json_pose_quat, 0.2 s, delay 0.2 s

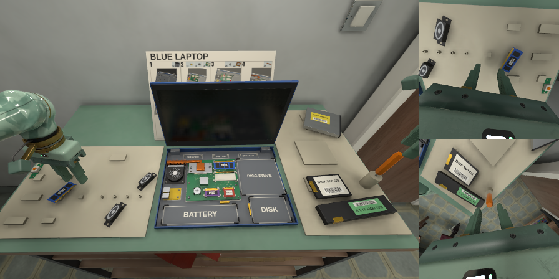R 423 -473 181, 0 -1 -100, 84 -55 0, 34. L 420 364 67, -15 -2 -99, 18 98 -4, 38. Base. Head -1 47. Camera 151 -1 508, 68 -1 -73, -1 -100 0
{"right": {"position": [0.423, -0.473, 0.181], "rotation": [0.002, 0.880, 0.474, -0.002], "gripper": 0.034}, "left": {"position": [0.420, 0.364, 0.067], "rotation": [0.073, -0.094, -0.993, 0.015], "gripper": 0.038}, "base": [0.000, 0.000, 0.000], "head": [-0.014, 0.825]}

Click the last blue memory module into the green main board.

{"right": {"position": [0.423, -0.473, 0.180], "rotation": [0.002, 0.880, 0.474, -0.003]}, "left": {"position": [0.411, 0.421, 0.043], "rotation": [0.081, -0.190, -0.978, 0.019]}, "head": [-0.016, 0.826]}
